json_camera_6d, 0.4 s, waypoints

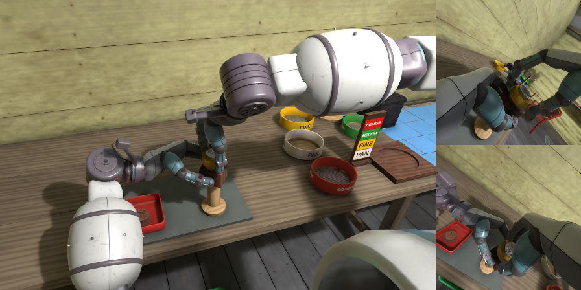R -11 23 712, 1 81 59, -35 -55 76, 63, tips 22 16 154, 30 100 155, 6 100 154. L -15 65 748, 92 39 -9, -30 54 -79, 52, tips 21 -21 153, 30 -92 155, 5 -93 154. Base. Camera 622, 1 -82 -58
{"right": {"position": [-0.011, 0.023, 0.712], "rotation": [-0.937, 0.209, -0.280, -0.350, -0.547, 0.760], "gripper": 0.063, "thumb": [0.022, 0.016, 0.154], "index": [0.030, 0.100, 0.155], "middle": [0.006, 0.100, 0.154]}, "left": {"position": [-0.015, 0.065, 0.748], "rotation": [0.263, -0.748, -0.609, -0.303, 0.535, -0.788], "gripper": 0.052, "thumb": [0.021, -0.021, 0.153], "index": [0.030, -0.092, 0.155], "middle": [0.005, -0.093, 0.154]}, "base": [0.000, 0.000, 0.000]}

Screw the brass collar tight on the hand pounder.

{"right": {"position": [-0.009, 0.025, 0.710], "rotation": [-0.438, 0.522, -0.732, -0.899, -0.266, 0.349], "gripper": 0.063, "thumb": [0.022, 0.016, 0.154], "index": [0.030, 0.100, 0.155], "middle": [0.006, 0.100, 0.154]}, "left": {"position": [-0.016, 0.064, 0.747], "rotation": [0.272, -0.748, -0.606, -0.292, 0.536, -0.792], "gripper": 0.038, "thumb": [0.023, -0.052, 0.146], "index": [0.030, -0.072, 0.150], "middle": [0.006, -0.082, 0.151]}, "base": [0.000, 0.000, 0.000]}
